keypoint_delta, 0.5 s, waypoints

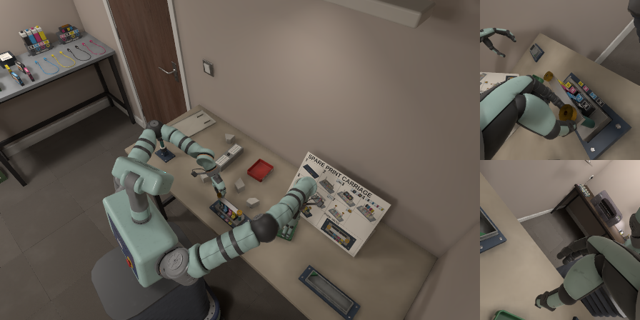R 196 1134 632, 0 100 0, -57 0 -82, 63, tips 13 2 105, 18 77 106, 3 77 105. L -112 1204 862, 1 100 0, -69 1 72, 13, tips 13 -22 104, 13 -57 105, 6 -38 55. Base. Camera 1314, -1 74 67, 100 1 0

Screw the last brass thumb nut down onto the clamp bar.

R500500500502500504497500497t500499500i500500500m500500500 L500509500509500490492501509t500495499i501505499m500500500 B500500500
